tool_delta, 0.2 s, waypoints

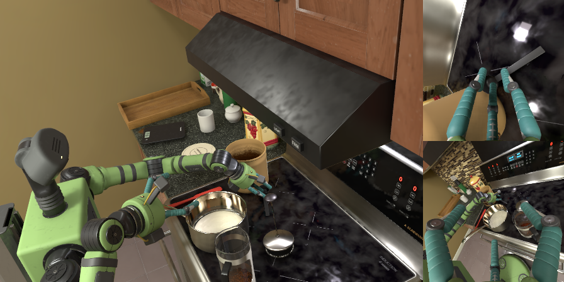R -169 584 727, 51 33 79, 85 -4 -53, 102. L 56 938 1147, 60 78 14, -18 31 -93, 32. Camera 983, -8 52 85, 99 15 0

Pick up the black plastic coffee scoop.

R500501500500500500501 L489499505
